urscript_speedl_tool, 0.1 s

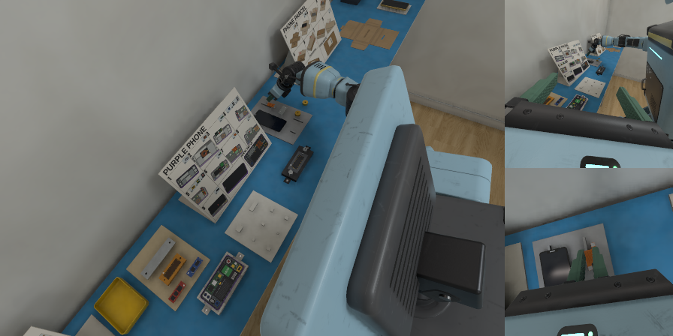R -1 860 860, -46 85 26, 55 4 84, 14. L -168 572 -140, 17 16 97, 97 15 -19, 110. Base. Camera 1760, -9 87 49, 100 10 0

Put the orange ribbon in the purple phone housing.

speedl(in_tool([0.003, -0.003, 0.002, 0.00, 0.00, 0.00]), a=5) # right
rq_move(229) # right
speedl(in_tool([0.000, 0.000, 0.000, 0.00, 0.00, 0.00]), a=5) # left
rq_move(0) # left
set_base([0.000, 0.000, 0.00])
